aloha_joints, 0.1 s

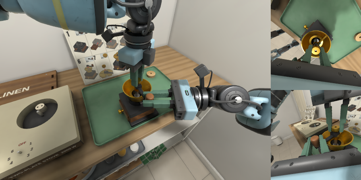R joints 88 59 -65 131 -59 22 -45, 410 -45 167, 12 98 -13, 99 -12 2, 22. L joints 151 7 -107 84 -57 82 127, 483 -19 178, -1 0 -100, 83 -56 -1, 23. Torso joints 376. Base. Head -2 46. Camera 206 -3 419, 69 -2 -72, -4 -100 0
[2.629, 0.115, -1.864, 1.473, -0.996, 1.436, 2.216, 0.21, 1.535, 1.023, -1.136, 2.290, -1.035, 0.378, -0.793, 0.20, 0.376, 0.000, 0.000, 0.000, -0.035, 0.805]

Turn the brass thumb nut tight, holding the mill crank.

[2.607, 0.121, -1.834, 1.473, -1.025, 1.458, 2.038, 0.12, 1.536, 1.022, -1.138, 2.289, -1.036, 0.378, -0.790, 0.00, 0.376, 0.000, 0.000, -0.001, -0.035, 0.802]
